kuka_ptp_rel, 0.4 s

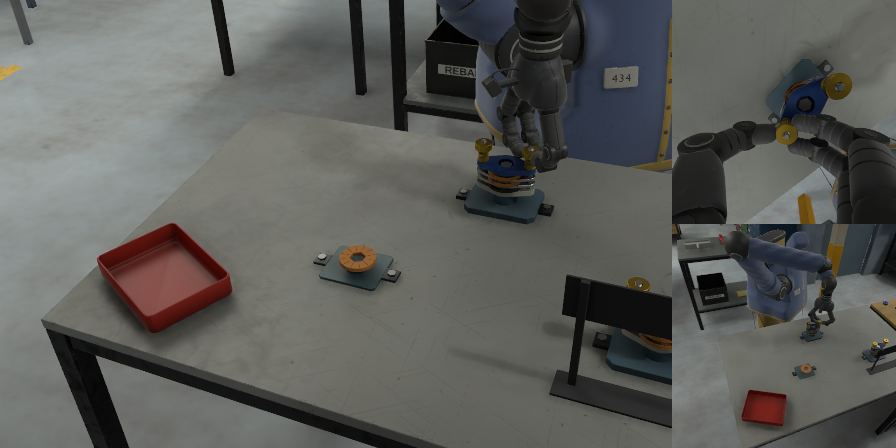R joints 0 138 21 130 -65 47 -34, 490 -377 95, 0 0 -100, -100 -7 0, 13, tips 0 -19 158, 15 18 160, -15 15 160. Torso joints 371. Base. Camera 1474 -818 773, -80 10 -59, 19 98 -8

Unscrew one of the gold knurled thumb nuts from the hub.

PTP_REL {A1 -0.31, A2 -0.94, A3 1.70, A4 -0.45, A5 -2.27, A6 0.39, A7 0.13}
GRIP(20.6)
SET_thumb({thumb_x 0.0, thumb_y -10.4, thumb_z 3.5})
SET_index({index_x 0.0, index_y 12.0, index_z 3.4})
SET_middle({middle_x 0.0, middle_y 7.8, middle_z 1.5})
